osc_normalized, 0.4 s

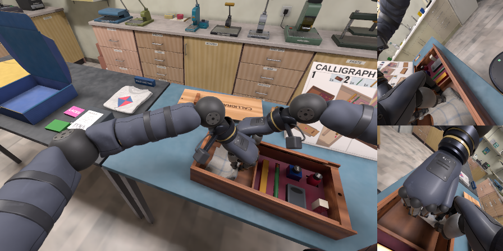R 421 -256 83, 0 0 -100, 57 82 0, 0, tips 14 37 124, 21 50 125, 6 45 63, -10 43 56, -22 42 51. L 357 -211 83, 13 -8 -99, 58 82 1, 0, tips 14 -41 126, 16 -55 127, 6 -44 66, -10 -42 59, -21 -41 53. Base. Head -11 45. Camera 130 -16 523, 69 -13 -71, -19 -98 0

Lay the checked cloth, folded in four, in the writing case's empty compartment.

[-0.036, -0.051, -0.180, 0.000, 0.000, 0.000, 1.00, 0.000, 0.000, 0.000, 0.000, 0.000, 0.000, 0.000, 0.000, 0.000, 0.000, 0.000, 0.000, 0.000, 0.000, 0.000, -0.032, -0.048, -0.173, 0.000, 0.000, 0.000, 1.00, 0.000, 0.000, 0.000, 0.000, 0.000, 0.000, 0.000, 0.000, 0.000, 0.000, 0.000, 0.000, 0.000, 0.000, 0.000, 0.000, 0.000, 0.000, 0.000, 0.000]
